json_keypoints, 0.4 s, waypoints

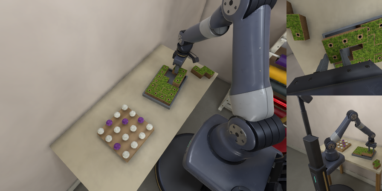R 451 -265 77, 0 0 -100, -14 99 0, 38. Base. Camera 228 332 770, 33 -40 -86, -78 -63 -1
{"arm": {"points": [450.9, -265.5, 197.5, 455.2, -294.1, 77.5, 447.3, -236.7, 77.5]}, "base": [0.0, 0.0, 0.000]}

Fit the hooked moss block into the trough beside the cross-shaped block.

{"arm": {"points": [449.8, -261.1, 188.8, 453.4, -284.6, 68.8, 446.9, -237.2, 68.9]}}
